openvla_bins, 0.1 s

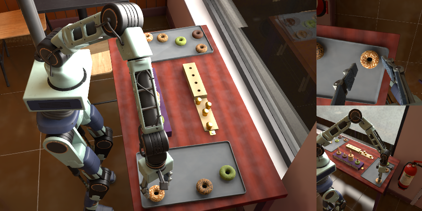R -6 283 1130, 1 64 77, -84 42 -34, 70. Base. Camera 1113, -1 -64 -76

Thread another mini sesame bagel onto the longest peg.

128 129 130 128 128 128 130 128 128 128
